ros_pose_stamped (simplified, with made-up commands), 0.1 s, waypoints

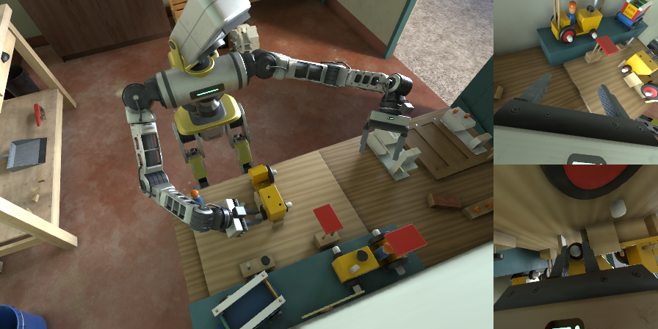R 498 20 72, 1 78 -62, -100 1 0, 25. L 493 436 217, 62 -48 -61, -61 -79 0, 90. Base. Camera 809 -86 918, -52 15 -84, 34 94 -5
right_pose: {position: {x: 0.4976, y: 0.0203, z: 0.0718}, orientation: {x: -0.634, y: 0.639, z: 0.306, w: 0.310}}
right_gripper: {position: 0.0247}
left_pose: {position: {x: 0.4935, y: 0.4363, z: 0.2175}, orientation: {x: 0.850, y: -0.292, z: 0.415, w: 0.142}}
left_gripper: {position: 0.0898}
base: {forward: 0.0000, left: 0.0000, turn_left: 0.000}

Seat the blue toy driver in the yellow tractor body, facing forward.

right_pose: {position: {x: 0.5001, y: -0.0019, z: 0.0818}, orientation: {x: -0.637, y: 0.636, z: 0.306, w: 0.311}}
left_pose: {position: {x: 0.4931, y: 0.4369, z: 0.2165}, orientation: {x: 0.850, y: -0.292, z: 0.415, w: 0.141}}
base: {forward: 0.0000, left: -0.0001, turn_left: 0.000}
